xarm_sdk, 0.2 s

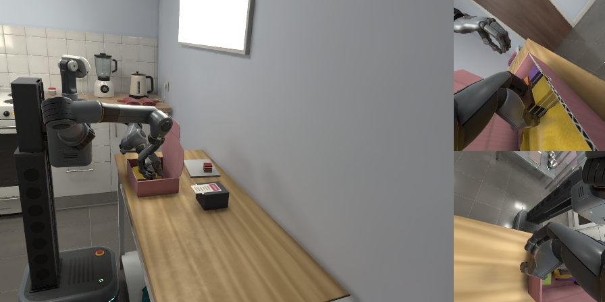R 359 -378 945, 37 -7 -93, -83 42 -36, 26, tips 17 25 123, 25 68 124, 6 68 124, -15 69 121. L 384 -179 834, 30 -19 -93, -2 98 -20, 38, tips 16 -18 124, 26 -73 124, 6 -73 124, -13 -41 61. Base. Camera 137 -1598 1478, 38 87 -32, 92 -37 9
right.set_servo_cartesian([358.6, -378.2, 945.3, -158.7, 5.5, -115.0])
right.set_gripper_position(234)
right.move_thumb(16.8, 25.3, 123.5)
right.move_index(25.4, 68.0, 124.3)
right.move_middle(5.6, 68.4, 124.4)
right.move_ring(-14.5, 68.6, 120.8)
left.set_servo_cartesian([383.7, -179.4, 833.6, -167.6, 16.9, -175.0])
left.set_gripper_position(338)
left.move_thumb(16.0, -18.1, 123.7)
left.move_index(25.9, -72.5, 124.3)
left.move_middle(5.6, -73.0, 124.4)
left.move_ring(-13.3, -41.1, 61.0)
base.move(0.0, 0.0, 0.0)

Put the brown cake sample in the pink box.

right.set_servo_cartesian([358.5, -378.0, 945.4, -158.7, 5.5, -115.0])
right.set_gripper_position(231)
right.move_thumb(17.0, 24.9, 123.5)
right.move_index(25.5, 68.0, 124.3)
right.move_middle(5.6, 67.7, 124.4)
right.move_ring(-14.6, 68.5, 120.8)
left.set_servo_cartesian([383.7, -177.7, 834.0, -167.7, 16.9, -175.0])
left.set_gripper_position(311)
left.move_thumb(16.5, -19.1, 123.7)
left.move_index(26.0, -72.0, 124.1)
left.move_middle(5.6, -72.0, 124.4)
left.move_ring(-13.3, -41.1, 60.9)
